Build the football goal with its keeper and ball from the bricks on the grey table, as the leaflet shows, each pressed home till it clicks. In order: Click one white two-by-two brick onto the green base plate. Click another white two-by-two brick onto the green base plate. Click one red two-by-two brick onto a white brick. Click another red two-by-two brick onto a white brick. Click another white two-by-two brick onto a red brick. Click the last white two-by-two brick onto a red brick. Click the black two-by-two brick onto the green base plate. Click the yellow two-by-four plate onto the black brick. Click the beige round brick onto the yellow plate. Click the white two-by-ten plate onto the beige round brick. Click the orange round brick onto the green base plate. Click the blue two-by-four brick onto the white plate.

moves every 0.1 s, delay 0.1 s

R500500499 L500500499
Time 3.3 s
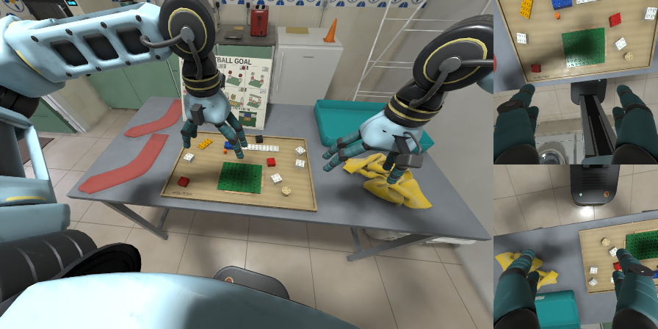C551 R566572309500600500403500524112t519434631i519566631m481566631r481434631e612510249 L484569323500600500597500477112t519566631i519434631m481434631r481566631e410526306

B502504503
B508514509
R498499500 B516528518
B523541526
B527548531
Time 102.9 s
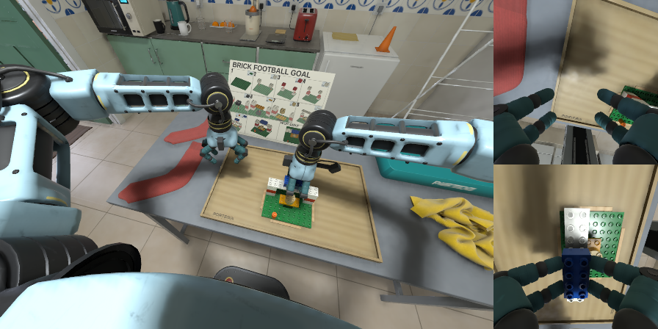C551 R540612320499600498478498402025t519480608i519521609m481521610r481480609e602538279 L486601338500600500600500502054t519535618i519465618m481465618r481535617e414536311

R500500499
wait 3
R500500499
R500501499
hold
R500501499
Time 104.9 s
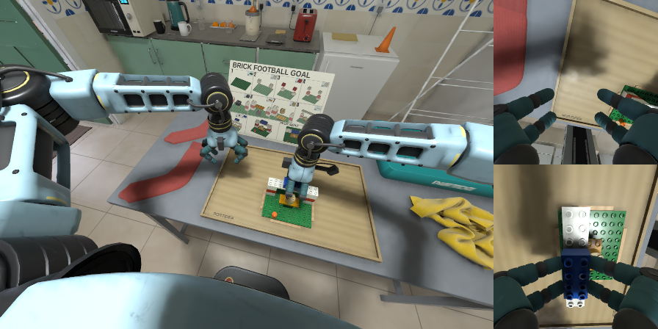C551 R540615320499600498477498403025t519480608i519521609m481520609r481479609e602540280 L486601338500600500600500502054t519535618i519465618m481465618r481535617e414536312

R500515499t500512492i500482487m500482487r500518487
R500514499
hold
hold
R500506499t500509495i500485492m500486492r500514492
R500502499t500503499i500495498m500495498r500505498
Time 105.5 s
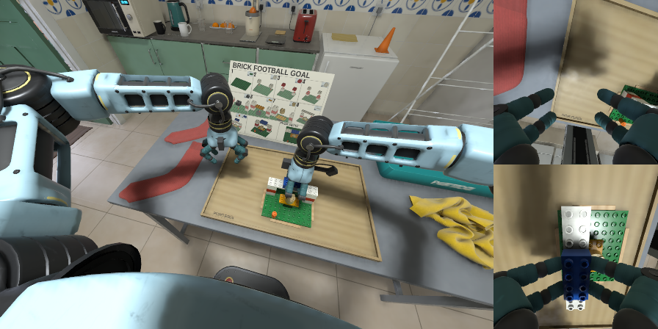C551 R540616321499600498477498403024t519480607i519521608m481521608r481480607e601540281 L486601338500600500600500502054t519535618i519465618m481465618r481535617e415537312

R500499499t500499500i500501500m500501500r500499500
R500496499t500497500i500502500m500503500r500497500
R500490498t500496501i500502501m500503501r500496501
R503482498t500498501m500501501r500498501
R517470495t500495505i500505505m500505504r500495505
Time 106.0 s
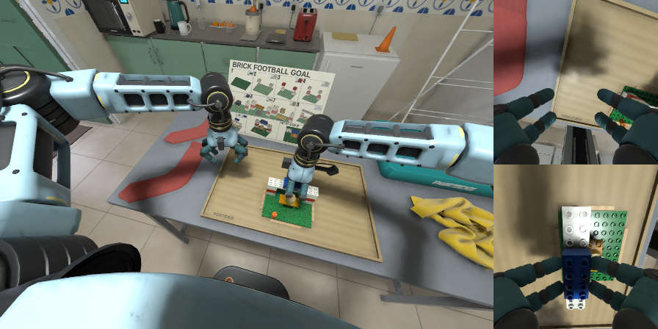C551 R540615320499600497477497403030t519477608i519524608m481524608r481477608e601540279 L486601338500600500600500502054t519535618i519465618m481465618r481535617e414536311

R536463492501500500500t500489509i500511509m500510508r500489509
R557467488m500510508
R572477485t500492505r500492506e543494452
R581488484500500499500t500497502i500503502e543500446
R584493483500500499500e539504443
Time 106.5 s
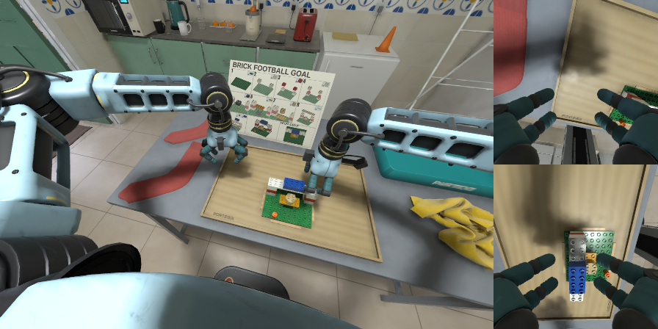C551 R555603317499600499477499403052t519466617i519534617m481534617r481467617e612536268 L486601338500600500600500502054t519535618i519465618m481465618r481535617e414536311

R585495483
R582495483501500499500
R570496485
R554497488
R533498492
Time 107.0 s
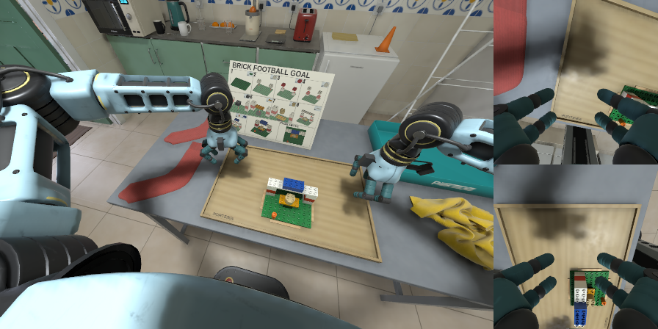C551 R586601312498600500477500403054t519465618i519535618m481535618r481465618e626539246 L486601338500600500600500502054t519535618i519465618m481465618r481535617e414536311

R516499496
hold
hold
R500500499
hold
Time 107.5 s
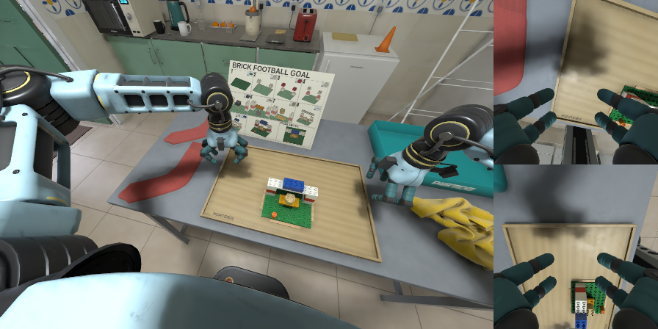C551 R595601310499600500477500403054t519465618i519535618m481535618r481465618e628540241 L486601338500600500600500502054t519535618i519465618m481465618r481535617e414536311

hold
hold
R499500500
hold
hold
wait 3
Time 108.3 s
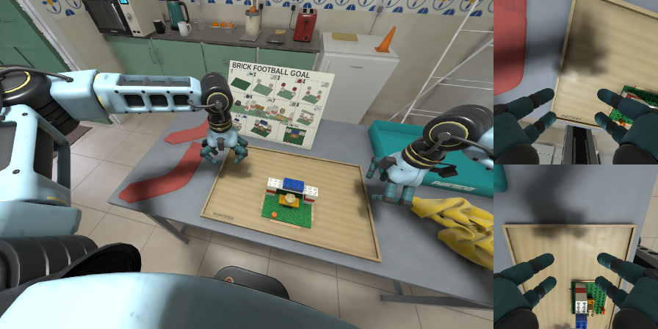C551 R595601311499600500477500403054t519465618i519535618m481535618r481465618e627540241 L486601338500600500600500502054t519535618i519465618m481465618r481535617e414536311

hold
hold
hold
hold
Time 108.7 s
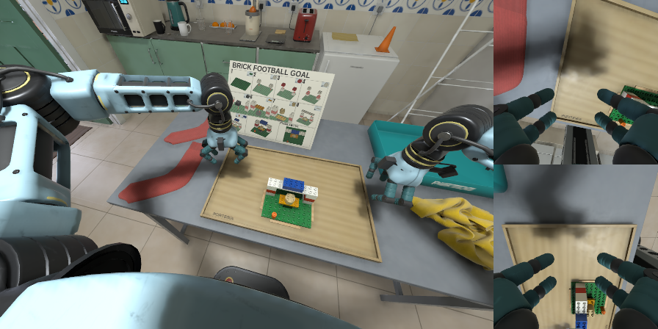C551 R595601311499600500477500403054t519465618i519535618m481535618r481465618e627540241 L486601338500600500600500502054t519535618i519465618m481465618r481535617e414536311

hold
hold
hold
hold
hold
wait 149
done
